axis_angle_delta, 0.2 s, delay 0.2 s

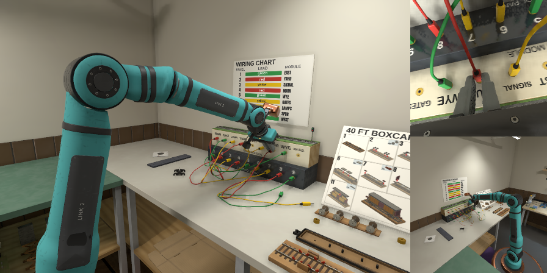R 708 -499 145, 59 -38 -71, 54 84 0, 11. Camera -335 -447 417, 95 22 -21, 22 -97 0

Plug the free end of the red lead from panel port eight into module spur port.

position: 1.0 -0.6 0.0; rotation: -0.59 -0.80 -0.15 0.1; gripper: 0.0
